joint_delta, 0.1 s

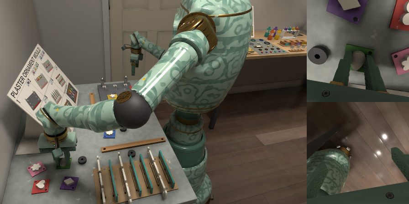R joints 7 5 22 102 134 135 109, 356 -384 -9, 0 0 -100, 0 -100 0, 110. L joints 54 61 -74 80 97 -80 -31, 447 437 20, -1 0 -100, 96 28 -1, 23. Torso joints 376. Base. Camera 109 925 679, 7 -81 -58, -99 -14 8

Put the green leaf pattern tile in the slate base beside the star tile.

L508508502515507486517478 B500500500
